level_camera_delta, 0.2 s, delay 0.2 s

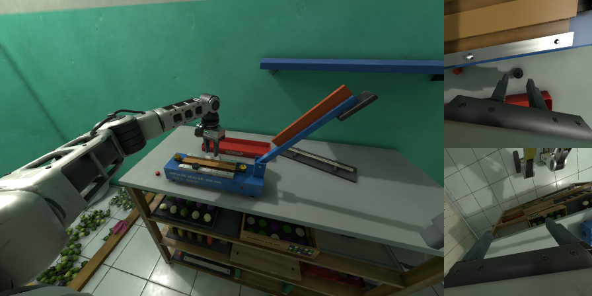R 337 207 74, 0 100 0, -93 0 38, 110. L -45 369 520, 0 100 0, -80 0 60, 37. Base. Camera 427, 0 56 83, 100 0 0

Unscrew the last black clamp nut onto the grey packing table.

L487441466500572500500
